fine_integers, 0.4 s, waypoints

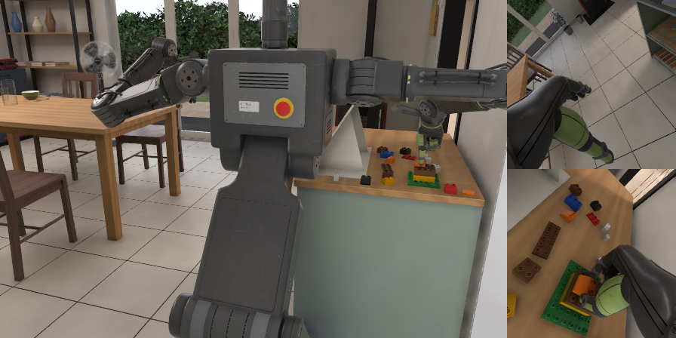R 396 -389 881, -1 -1 -100, 100 -5 -1, 14, tips 15 27 124, 15 67 125, 6 45 62, -10 43 56, -22 42 51. L 387 444 1028, 0 0 -100, -100 0 0, 96, tips 15 12 123, 21 -106 124, 4 -106 125, -13 -107 122, -28 -104 102. Base. Camera -982 -286 1265, 90 31 -31, 32 -95 0
39608,-38901,88093,22739,21665,-299,1434,1500,2668,12391,1537,6726,12521,617,4478,6237,-1026,4311,5601,-2179,4151,5112,38746,44409,102774,22201,-22205,2,9600,1503,1197,12309,2112,-10563,12425,401,-10617,12531,-1256,-10692,12153,-2815,-10435,10223,0,0,0

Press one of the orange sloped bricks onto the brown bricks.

39620,-38922,87664,22706,21705,-292,25,1700,4859,11691,1847,4598,11814,617,4434,6269,-1064,4270,5544,-2136,4147,5111,38716,44419,102775,22204,-22207,29,9600,1501,1196,12310,2112,-10563,12425,401,-10616,12531,-1257,-10692,12153,-2816,-10435,10223,-6,-5,1
